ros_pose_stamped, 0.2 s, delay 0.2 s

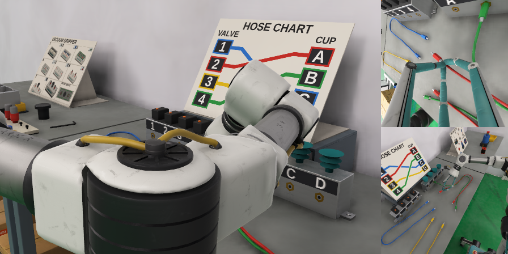R 563 -277 880, 25 58 -77, -31 -71 -63, 0, tips 0 -2 196, 6 -1 200, -6 0 200. Base. Camera -21 -803 1230, 69 67 -29, 70 -71 1
pose: {position: {x: 0.5627, y: -0.2771, z: 0.8801}, orientation: {x: -0.922, y: 0.190, z: -0.067, w: 0.330}}
gripper: {position: 0.0000}
thumb: {thumb_x: 0.0000, thumb_y: -0.0023, thumb_z: 0.1959}
index: {index_x: 0.0064, index_y: -0.0006, index_z: 0.2005}
middle: {middle_x: -0.0058, middle_y: -0.0002, middle_z: 0.2005}
base: {forward: 0.0000, left: 0.0000, turn_left: 0.000}

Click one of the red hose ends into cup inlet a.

pose: {position: {x: 0.5897, y: -0.2681, z: 0.8763}, orientation: {x: -0.848, y: 0.416, z: -0.148, w: 0.293}}
gripper: {position: 0.0779}
thumb: {thumb_x: 0.0000, thumb_y: 0.0294, thumb_z: 0.1791}
index: {index_x: -0.0446, index_y: -0.0256, index_z: 0.1639}
middle: {middle_x: 0.0467, middle_y: -0.0274, middle_z: 0.1630}
base: {forward: -0.0001, left: 0.0000, turn_left: 0.000}
